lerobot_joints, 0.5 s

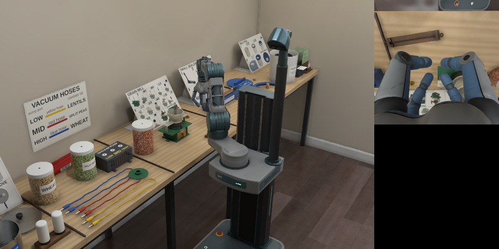R joints 114 19 16 91 -1 72 -87, -272 -443 220, 0 0 -100, 71 -70 0, 32, tips 0 -27 155, 24 0 154, 0 24 154, -24 0 154. Torso joints 581. Base. Camera 1679 940 1280, -71 -55 -45, -61 80 -1
{"j1.pos": 113.7, "j2.pos": 19.0, "j3.pos": 16.5, "j4.pos": 91.1, "j5.pos": -0.6, "j6.pos": 72.3, "j7.pos": -87.3, "grip.pos": 20, "thumb_x.pos": 0.0, "thumb_y.pos": -26.5, "thumb_z.pos": 155.2, "index_x.pos": 24.2, "index_y.pos": 0.0, "index_z.pos": 154.3, "middle_x.pos": 0.0, "middle_y.pos": 24.2, "middle_z.pos": 154.4, "ring_x.pos": -23.5, "ring_y.pos": 0.0, "ring_z.pos": 154.2, "t1.pos": 580.5, "forward.pos": 0.0, "left.pos": 0.0, "turn_left.pos": 0.0}

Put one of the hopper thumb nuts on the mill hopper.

{"j1.pos": 113.8, "j2.pos": 19.0, "j3.pos": 16.7, "j4.pos": 90.8, "j5.pos": -0.7, "j6.pos": 72.4, "j7.pos": -87.3, "grip.pos": 28, "thumb_x.pos": 0.0, "thumb_y.pos": -32.1, "thumb_z.pos": 157.2, "index_x.pos": 31.8, "index_y.pos": 0.0, "index_z.pos": 157.3, "middle_x.pos": 0.0, "middle_y.pos": 31.8, "middle_z.pos": 157.3, "ring_x.pos": -32.1, "ring_y.pos": 0.0, "ring_z.pos": 157.1, "t1.pos": 580.5, "forward.pos": -47.3, "left.pos": 0.5, "turn_left.pos": -0.6}
